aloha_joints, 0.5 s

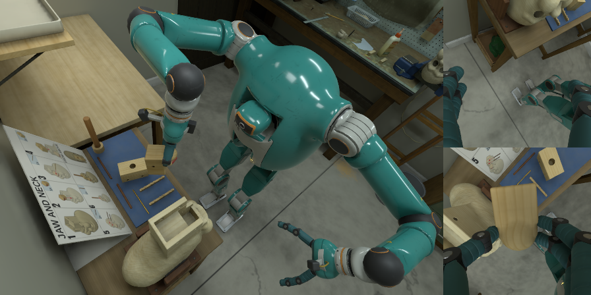R joints 107 41 -65 97 -85 100 31, 451 -29 1088, 14 -3 -99, -66 -75 -7, 43, tips 0 -30 145, 12 31 147, -12 28 146. L joints -12 68 32 123 -76 81 -99, 317 361 966, 26 -53 -80, -54 -77 33, 126, tips 0 75 145, 12 -74 147, -12 -74 147. Torso joints 474. Base. Camera 639 260 1620, -49 -34 -80, -75 63 20
[-0.207, 1.190, 0.560, 2.154, -1.332, 1.417, -1.730, 1.00, 0.000, 0.075, 0.145, 0.012, -0.074, 0.147, -0.012, -0.074, 0.147, 1.859, 0.712, -1.132, 1.698, -1.491, 1.750, 0.545, 0.34, 0.000, -0.030, 0.145, 0.012, 0.031, 0.147, -0.012, 0.028, 0.146, 0.474, 0.000, 0.000, 0.000]

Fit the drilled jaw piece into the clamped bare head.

[-0.207, 1.189, 0.560, 2.154, -1.332, 1.417, -1.731, 1.00, 0.000, 0.075, 0.145, 0.012, -0.074, 0.147, -0.012, -0.074, 0.147, 1.926, 0.586, -1.133, 1.600, -1.521, 1.757, 0.214, 0.22, 0.000, -0.004, 0.136, 0.012, 0.009, 0.140, -0.012, 0.007, 0.139, 0.474, 0.000, 0.000, 0.000]
